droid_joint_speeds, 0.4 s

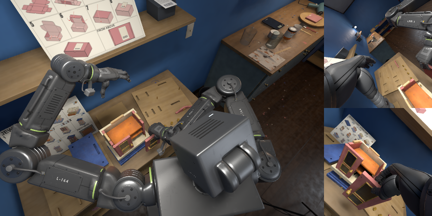R joints 96 6 -105 134 39 -81 104, 315 114 317, 8 10 -99, 82 57 13, 6, tips 13 29 104, 19 47 106, 5 46 106, -8 35 48, -17 32 45. L joints 116 71 -83 108 121 -77 -16, 436 244 563, 4 -8 -100, -50 86 -9, 81, tips 13 20 98, 17 -99 98, 3 -100 99, -11 -100 96, -24 -97 79. Torso joints 911. Base. Camera 13 147 1069, 52 -11 -85, -16 -99 4

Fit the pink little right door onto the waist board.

[0.00, 0.03, -0.01, 0.01, -0.01, 0.02, -0.01, 1.00, 0.000, 0.000, 0.000, 0.000, 0.000, 0.000, 0.000, 0.000, 0.000, 0.000, 0.000, 0.000, 0.000, 0.000, 0.000, 0.00, -0.03, -0.01, -0.01, -0.01, 0.01, 0.01, 0.00, 0.000, 0.000, 0.000, 0.000, 0.000, 0.000, 0.000, 0.000, 0.000, 0.000, 0.000, 0.000, 0.000, 0.000, 0.000, 0.000, -0.068, 0.099, 0.142]
